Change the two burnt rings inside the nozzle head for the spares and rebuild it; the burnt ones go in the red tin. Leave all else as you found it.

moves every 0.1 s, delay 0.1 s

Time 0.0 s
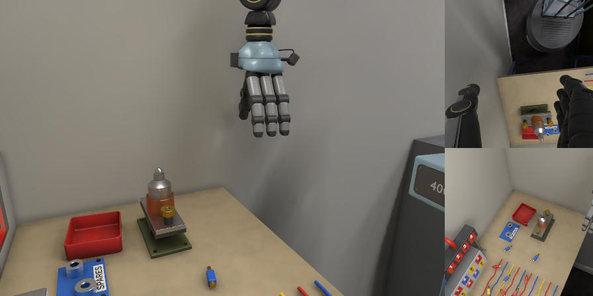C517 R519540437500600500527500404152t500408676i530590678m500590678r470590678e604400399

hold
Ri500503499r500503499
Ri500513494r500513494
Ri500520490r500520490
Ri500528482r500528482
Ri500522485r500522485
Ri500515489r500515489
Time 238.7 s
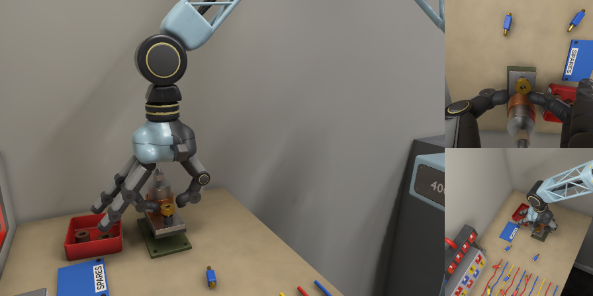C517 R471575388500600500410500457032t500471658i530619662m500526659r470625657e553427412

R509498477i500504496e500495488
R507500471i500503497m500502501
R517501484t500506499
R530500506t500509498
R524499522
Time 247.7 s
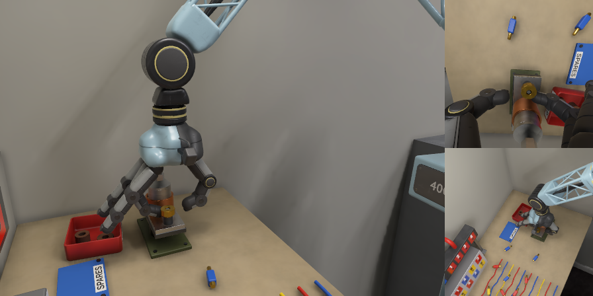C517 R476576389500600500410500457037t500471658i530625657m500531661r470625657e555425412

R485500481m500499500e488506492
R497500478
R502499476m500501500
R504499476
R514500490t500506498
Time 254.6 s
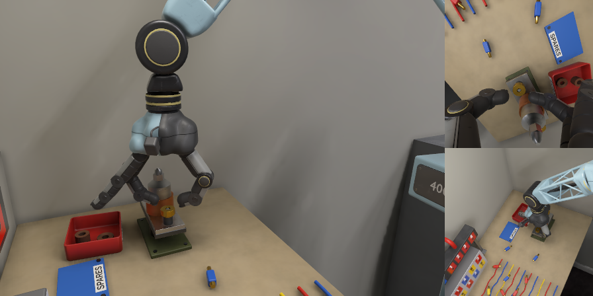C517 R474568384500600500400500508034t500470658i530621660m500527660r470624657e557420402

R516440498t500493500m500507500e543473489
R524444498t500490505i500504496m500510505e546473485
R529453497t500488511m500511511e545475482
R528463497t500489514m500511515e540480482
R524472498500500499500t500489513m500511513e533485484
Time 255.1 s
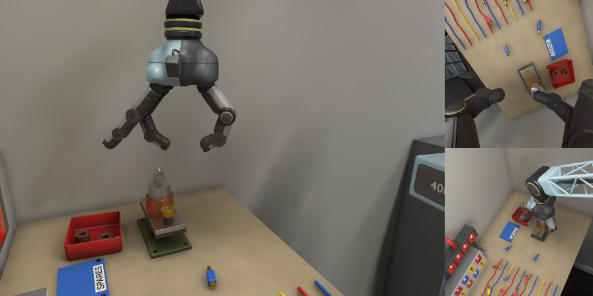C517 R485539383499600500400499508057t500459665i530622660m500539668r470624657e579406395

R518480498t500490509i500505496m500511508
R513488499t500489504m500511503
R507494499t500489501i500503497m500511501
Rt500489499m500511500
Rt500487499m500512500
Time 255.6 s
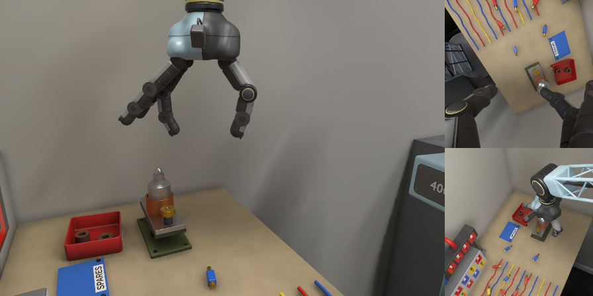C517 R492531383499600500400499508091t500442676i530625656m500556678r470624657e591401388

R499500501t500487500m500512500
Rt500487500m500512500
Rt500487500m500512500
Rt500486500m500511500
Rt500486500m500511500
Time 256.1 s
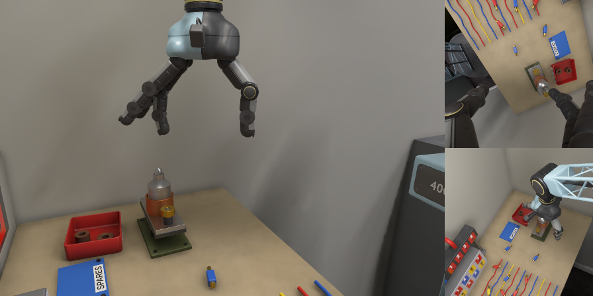C517 R492531383500600500400500508126t500425676i530625656m500574678r470624657e591401388

Rt500487500m500511500
Rt500492501m500511500
Rt500493500
hold
hold
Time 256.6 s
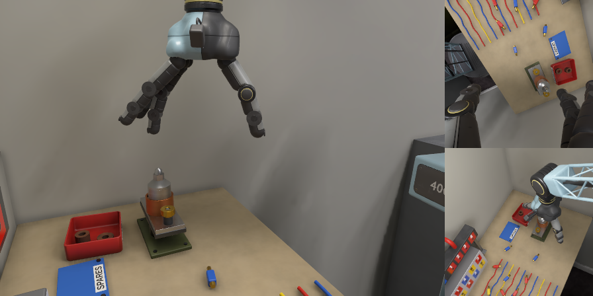C517 R492531383500600500400500508152t500409676i530625656m500590678r470624657e591401388

hold
hold
hold
hold
hold
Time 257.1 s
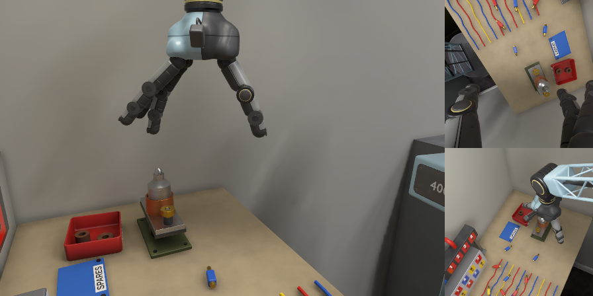C517 R492531383500600500400500508152t500407676i530625656m500590678r470624657e591401388

hold
hold
hold
hold
hold
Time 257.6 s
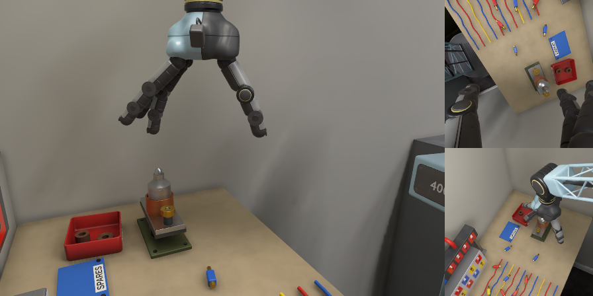C517 R492531383500600500400500508152t500407676i530625656m500590678r470624657e591401388

done
